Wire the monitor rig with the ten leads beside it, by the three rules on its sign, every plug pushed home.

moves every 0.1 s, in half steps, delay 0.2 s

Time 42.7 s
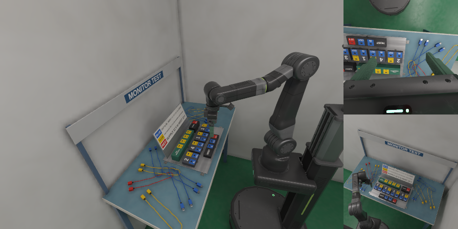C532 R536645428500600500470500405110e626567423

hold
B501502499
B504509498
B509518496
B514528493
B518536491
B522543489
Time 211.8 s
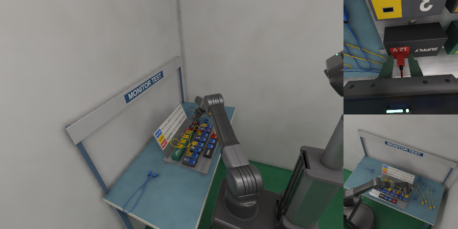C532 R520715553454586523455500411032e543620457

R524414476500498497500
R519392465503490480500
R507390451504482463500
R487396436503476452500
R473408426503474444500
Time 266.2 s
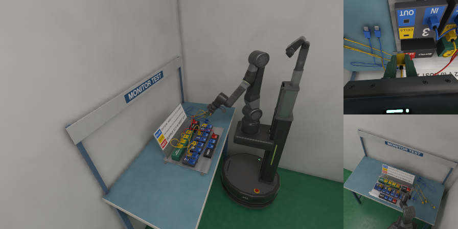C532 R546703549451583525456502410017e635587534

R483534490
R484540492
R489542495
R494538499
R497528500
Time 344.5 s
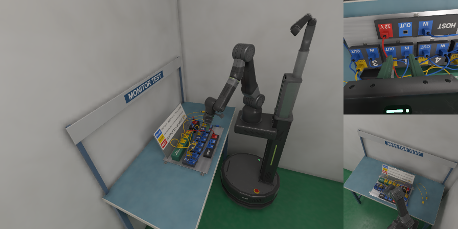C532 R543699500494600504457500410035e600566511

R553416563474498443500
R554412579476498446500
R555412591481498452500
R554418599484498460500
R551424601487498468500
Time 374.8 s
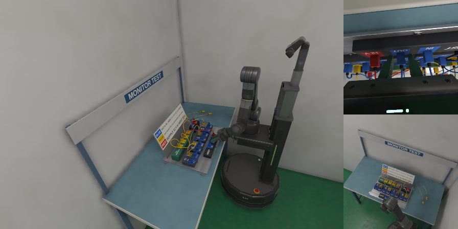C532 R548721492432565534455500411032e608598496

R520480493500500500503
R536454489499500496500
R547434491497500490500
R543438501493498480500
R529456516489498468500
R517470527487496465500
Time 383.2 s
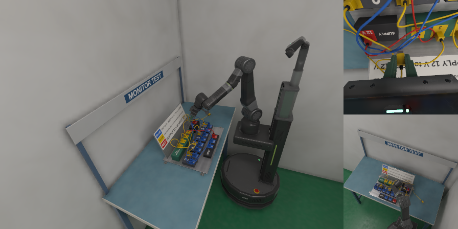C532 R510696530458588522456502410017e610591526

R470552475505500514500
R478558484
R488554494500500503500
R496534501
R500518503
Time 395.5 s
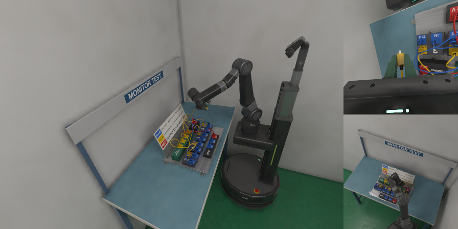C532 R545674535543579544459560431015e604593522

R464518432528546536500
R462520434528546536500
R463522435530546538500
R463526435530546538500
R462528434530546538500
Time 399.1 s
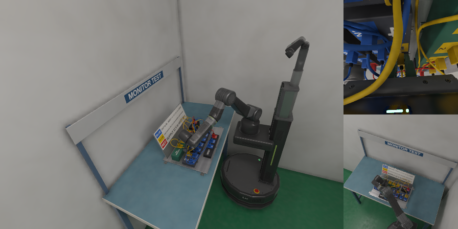C532 R515718492531573561411500545015e568627487

R499498498
R503498500501500502500
hold
hold
R500500500
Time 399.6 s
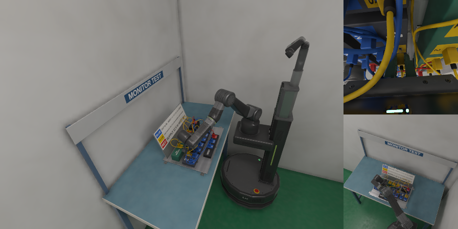C532 R513718490531573561411500545015e567628486

R500502500
R501506502
R501508502
R501510502
R503514500
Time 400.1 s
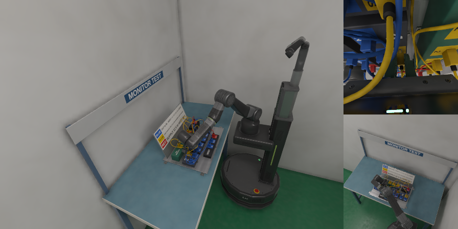C532 R513719490531573561411500545015e567628486

hold
hold
hold
R502514503
R502518503
R502522503
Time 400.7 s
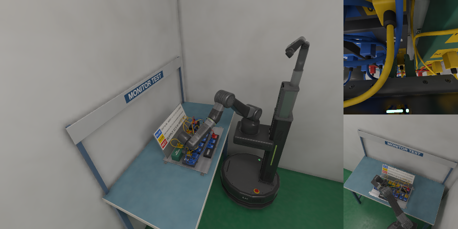C532 R512720490531573562411499545015e567629485

R502524503
R502520503
R502518503
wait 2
R502520503
R502524503
hold
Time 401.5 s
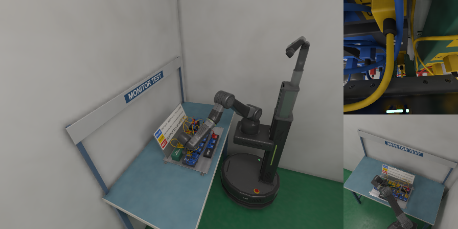C532 R512721490531572562411499545015e566631485

hold
R502516503
R502510503
R502504503
R502498503496500501517
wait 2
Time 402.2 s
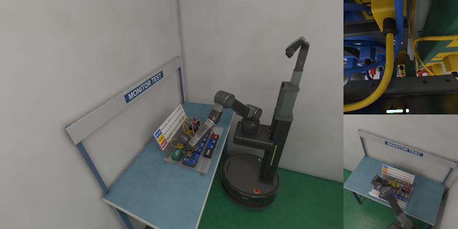C532 R512721490531572562411500545015e566630485

hold
hold
R503498500
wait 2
R498490494
R495476486500500500503
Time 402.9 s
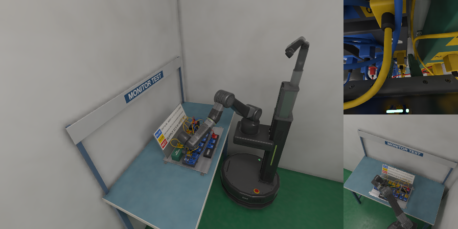C532 R512721490531573560411500545032e567629485

R493446476
R491416467500498500500
R497392468498484501500
R504382475497470500500
R516378484494456499500
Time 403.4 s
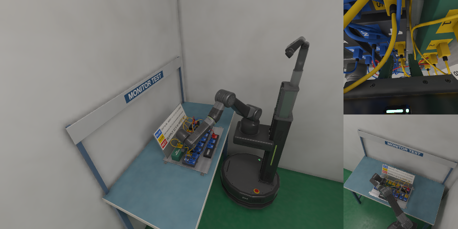C532 R510710485531573561411500545032e568628485

R523382491493446497500
R534390496492440496500
R542400497492438496500
R552416500492438499500
R562430500492438499500
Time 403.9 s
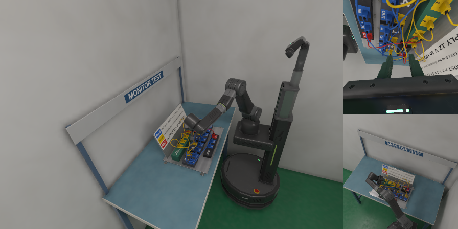C532 R515680481505577564400503505035e587610490

R569446500490438497500
R576460500492438496500
R582476501492440496500
R587490501490440497500
R587508501490438497500
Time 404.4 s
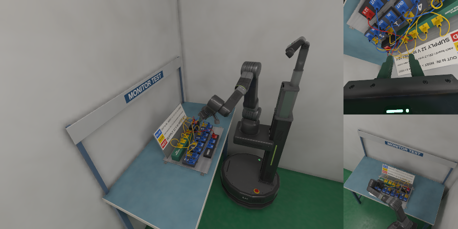C532 R531663480473582551414504449035e615593508

R584524501490442497500
R564540501493458497500
R543546501496476498500
R520538500
R508522501
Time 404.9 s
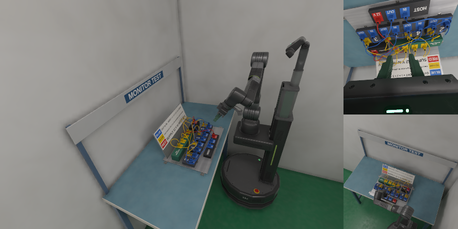C532 R553666480454585526451500413035e636587531

R501510502
hold
hold
hold
hold
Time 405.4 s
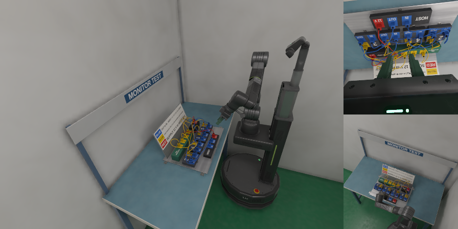C532 R555672480454586523454500411035e636587532

hold
R498500504
hold
hold
hold
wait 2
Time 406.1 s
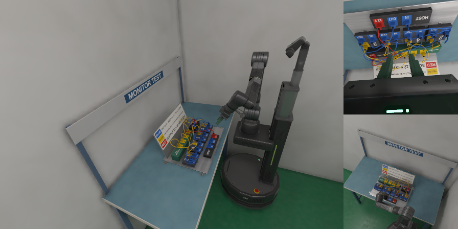C532 R555672480454586524454500411035e636587532

hold
hold
hold
hold
hold
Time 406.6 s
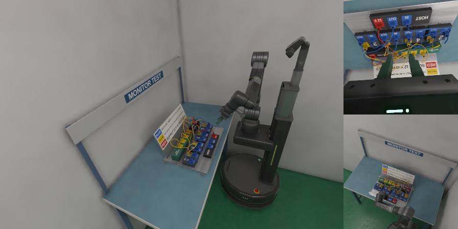C532 R555672480454586523454500411035e636587532

done
